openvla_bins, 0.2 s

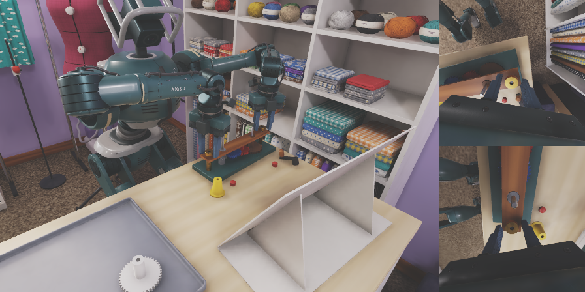R -31 14 824, -4 86 51, 86 28 -42, 40. L 153 -70 981, -6 86 50, 96 -10 27, 40. Base. Camera 520, 4 -86 -51

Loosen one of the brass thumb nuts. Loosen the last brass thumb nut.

128 128 128 128 128 128 2 128 128 128 128 129 128 2 128 128 128
